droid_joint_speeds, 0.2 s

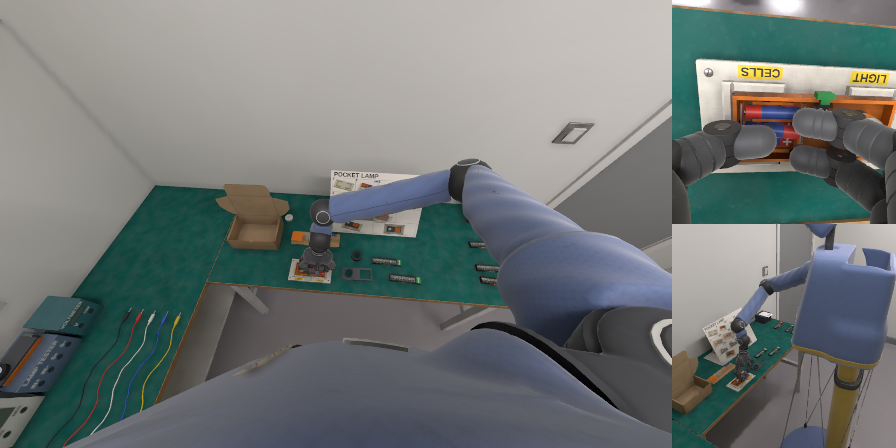R joints 64 22 -104 107 -66 -30 89, 527 42 28, 2 12 -99, 16 98 13, 10, tips 0 -17 157, 15 15 160, -15 16 160. Torso joints 890. Base. Head -5 55. Camera 128 -11 935, 57 -5 -82, -9 -100 0

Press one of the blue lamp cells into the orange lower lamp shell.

[-0.03, -0.01, -0.01, -0.04, 0.03, -0.01, -0.04, 0.93, 0.000, 0.000, 0.000, 0.000, 0.000, 0.000, 0.000, 0.000, 0.000, -0.001, 0.000, 0.000, 0.00, 0.00, 0.00]
